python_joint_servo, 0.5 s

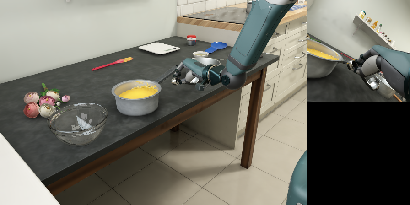R joints 7 27 131 -58 11, 639 -45 873, 69 3 -72, 71 -23 67, 0, tips 16 39 124, 24 52 125, 6 52 125. Torso joints 489. Camera 27 646 1247, 65 -61 -45, -69 -72 -3
arm.servo_j([0.115, 0.468, 2.286, -1.010, 0.190])
arm.gripper.move(0.000)
arm.move_thumb(0.016, 0.039, 0.124)
arm.move_index(0.024, 0.052, 0.125)
arm.move_middle(0.006, 0.052, 0.125)
torso.move(0.489)

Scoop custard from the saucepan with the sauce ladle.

arm.servo_j([0.093, 0.271, 2.274, -0.828, 0.550])
arm.move_thumb(0.017, 0.058, 0.116)
arm.move_index(0.021, 0.042, 0.121)
arm.move_middle(0.005, 0.044, 0.120)
